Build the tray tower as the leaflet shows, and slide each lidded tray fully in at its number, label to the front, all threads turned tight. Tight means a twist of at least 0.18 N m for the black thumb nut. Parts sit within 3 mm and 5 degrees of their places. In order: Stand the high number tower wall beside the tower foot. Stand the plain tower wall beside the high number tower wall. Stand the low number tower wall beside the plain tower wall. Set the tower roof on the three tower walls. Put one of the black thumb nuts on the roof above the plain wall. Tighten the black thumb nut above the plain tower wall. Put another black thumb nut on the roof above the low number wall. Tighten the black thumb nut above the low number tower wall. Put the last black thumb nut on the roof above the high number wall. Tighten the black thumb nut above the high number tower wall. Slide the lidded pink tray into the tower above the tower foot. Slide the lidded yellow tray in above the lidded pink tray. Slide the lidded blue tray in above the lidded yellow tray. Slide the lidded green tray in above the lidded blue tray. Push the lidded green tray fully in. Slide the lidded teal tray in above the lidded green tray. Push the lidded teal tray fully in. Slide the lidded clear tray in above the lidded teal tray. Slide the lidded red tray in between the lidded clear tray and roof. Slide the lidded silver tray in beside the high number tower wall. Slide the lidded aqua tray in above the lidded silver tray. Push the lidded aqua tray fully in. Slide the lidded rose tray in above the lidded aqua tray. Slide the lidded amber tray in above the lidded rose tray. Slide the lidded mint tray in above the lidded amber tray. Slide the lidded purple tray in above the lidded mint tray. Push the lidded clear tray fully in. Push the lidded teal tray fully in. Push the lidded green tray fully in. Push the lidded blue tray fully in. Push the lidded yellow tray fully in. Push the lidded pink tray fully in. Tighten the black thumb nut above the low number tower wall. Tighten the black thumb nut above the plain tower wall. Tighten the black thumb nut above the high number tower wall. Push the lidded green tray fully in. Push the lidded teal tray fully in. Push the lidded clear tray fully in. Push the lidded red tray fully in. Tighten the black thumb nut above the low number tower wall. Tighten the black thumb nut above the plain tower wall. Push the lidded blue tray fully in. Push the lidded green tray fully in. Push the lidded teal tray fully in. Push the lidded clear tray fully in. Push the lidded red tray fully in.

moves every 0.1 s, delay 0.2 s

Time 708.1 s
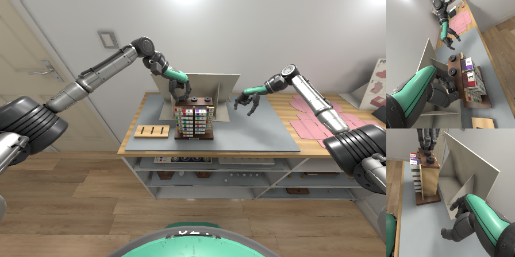C548 R557602373478594474423500564035t515512624i515581625m507544574r490540566l479539560e590561289 L484581369500600500405500470016t522468624i523436626m505439624r491459558l479460552e413549297 E500545

Lt487478490i498513495r500498499
hold
L500499500500503501500t486478491i497512496m502510496
L500499500500514501500
L499499500500521500500t485478491
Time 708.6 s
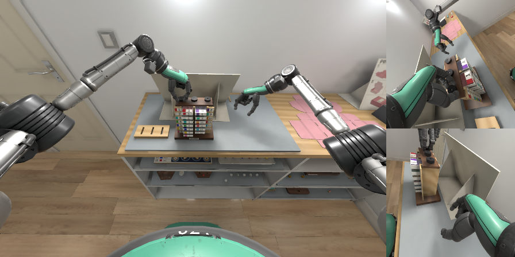C548 R557602373478594474423500564035t515512624i515581625m507544574r490540566l479539560e590561289 L484581369500600501402500480014t522467623i525438625m504438624r490458556l478458551e416549298 E500545

L499499500500515500500
hold
L500500500500502500500t491483493m499515494
Lt492483492i500501500m499516493
hold
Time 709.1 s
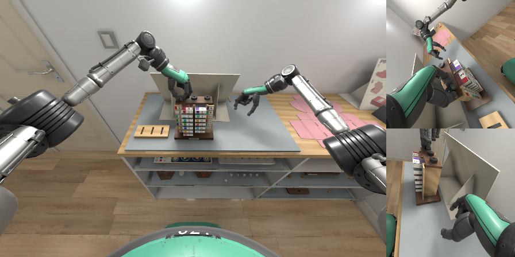C548 R557602373478594474423500564035t515512624i515581625m507544574r490540566l479539560e590561289 L484580369500600501400500500008t515465623i522449621m507434626r490458556l478458551e421548301 E500545

Lt494488495i500499500m500512495
Lt498496499i500499500m500503499
Lt500501500m500499500
Li500499500m500498500
Lt499501500i500498500m500498500
Lt499502500i500497500m500498500
Lt499507500i501489502m500495500r500501502l500501501
Lt499512501i501481504m500494500r500501504l500501503
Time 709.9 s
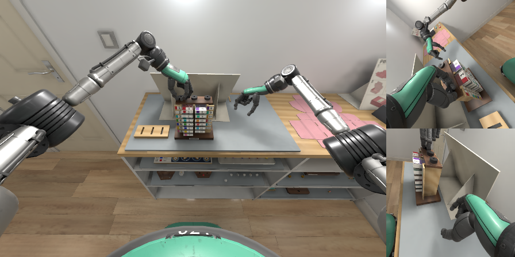C548 R557602373478594474423500564035t515512624i515581625m507544574r490540566l479539560e590561289 L484580369500600501400500501013t516467623i522448621m506431626r490458556l478458551e422548301 E500545

Lt499513501i501479504m500497500l500501503
Lt500506501i501482502r500501506l501501505
Li501494500l500501503
Li500502500m500501500r500501505l500500503
L499499499500496500500t500499500i500505500r500500502l500500502e494497499
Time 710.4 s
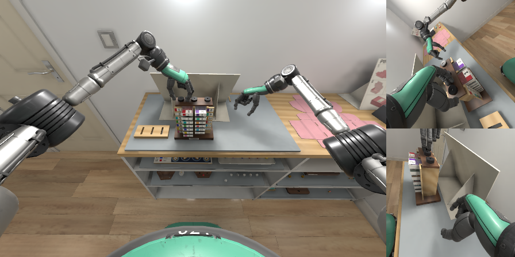C548 R557602373478594474423500564035t515512624i515581625m507544574r490540566l479539560e590561289 L484581369500600501400500501040t515480624i524423626m506427626r490459562l478460556e422547301 E500545

L499499500500478500500i500504500r500500502
L499499500500460500500l501500501
L500500498500453500500l501500501
L500499498500452499500
L501500499500452499500
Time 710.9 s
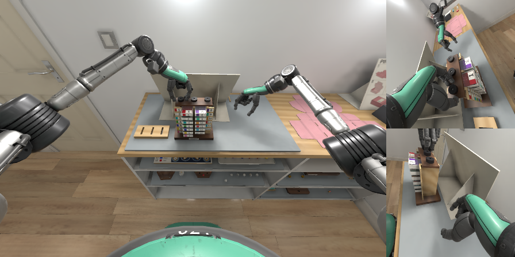C548 R557602373478594474423500564035t515512624i515581625m507544574r490540566l479539560e590561289 L484581369499600500407499462037t515479624i524427625m506427626r490460566l479460558e414548298 E500545

L501500500500456499500l500501501
L501499501500473499500e499494501
hold
L500499500500498500500
hold
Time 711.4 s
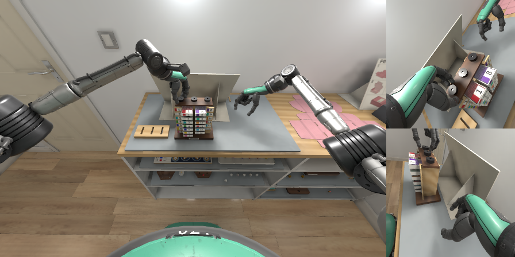C548 R557602373478594474423500564035t515512624i515581625m507544574r490540566l479539560e590561289 L484580369500600500452500412036t515479624i524428625m506428626r490460566l479461560e407546295 E500545

L500500499
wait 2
L499500500
L497500500t500499500m500501500
L497499500t500495500i500505500m500506500
hold
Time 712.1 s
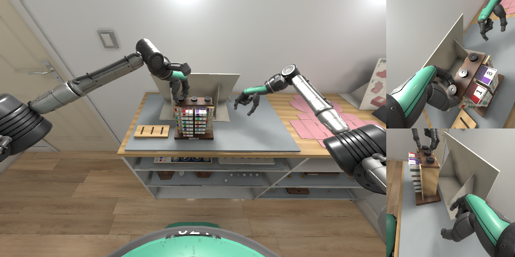C548 R557602373478594474423500564035t515512624i515581625m507544574r490540566l479539560e590561289 L484580369500600500452500412036t515479624i524428625m506428626r490460566l479461560e407546295 E500545

Lt500495500i500505500m500506500
L500500500t500495500i500505500m500506500
Lt500496500i500505500m500506500
Lt500496500i499500500m500506500
Lt500496500i500499500m500506500
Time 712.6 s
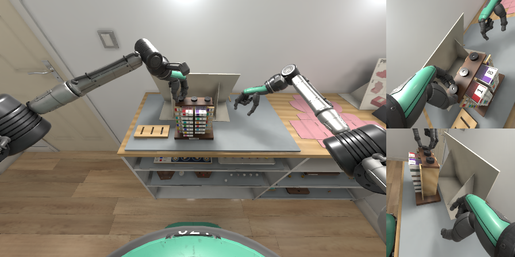C548 R557602373478594474423500564035t515512624i515581625m507544574r490540566l479539560e590561289 L483580369500600500452500412024t515473624i524433625m506435626r490460566l479461560e407546294 E500545

Lt500495498i499504499m500503498
Lt501486496i499510498m500508496r500500498l500499498
Lt501486495r500500497l501500497
Lt502483495i499509498m500509496l501500497
Lt502482494i499509497r500500497l501499497
L500499499500506500500i499510497m499509496r500500497l501500497
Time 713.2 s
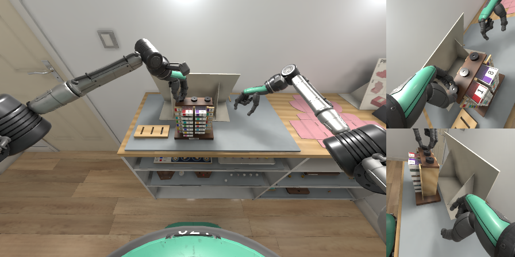C548 R557602373478594474423500564035t515512624i515581625m507544574r490540566l479539560e590561289 L483580369500600500452500412017t515469624i524435626m506439625r490460564l479461557e407546294 E500545

L500499500500516500500l500500498
L500499500500522500500r500500497l500500498
L500500500500523500500t500481494i498511497l500500498
L501500500500522500500t498479492i498513496r500499497l500499498
L501499500500521500500t497476491i498515495m500508496
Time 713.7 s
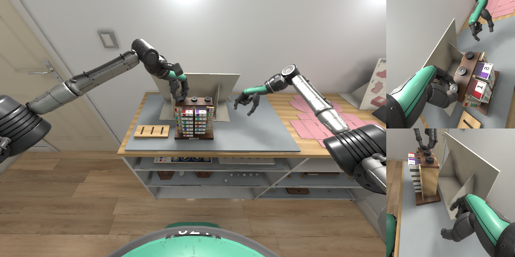C548 R557602373478594474423500564035t515512624i515581625m507544574r490540566l479539560e590561289 L483580369500600500433500426016t519469624i524434626m506442625r491460560l479460554e407547294 E500545

L501499499500515500500t496475490l500499499
L501499499500507500500t494475490i499516495r499499499l500499499
Lt492475490m500506497r499499499
hold
Lt493477491m500505497r500499499l500499499
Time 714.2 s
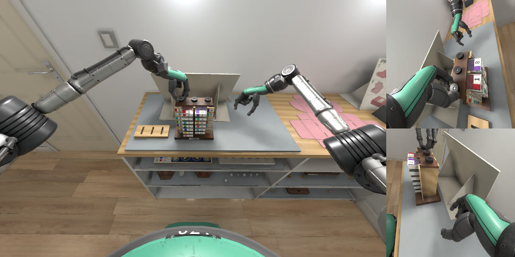C548 R557602373478594474423500564035t515512624i515581625m507544574r490540566l479539560e590561289 L483580369500600500417500444015t522469624i524433626m506444624r490458557l478459551e409548295 E500545

Lt495489497i499508498m500503499
Lt500501500i499500500m501500500r500501500l500501500
Li499499500m500499500r500501501l500501501
Lt500501500i500498500m500498500
Lt499501500i500498500m500497500
Lt499503500i500497500m500496500
Lt496508500i500493500m500485501r500500503l501501502
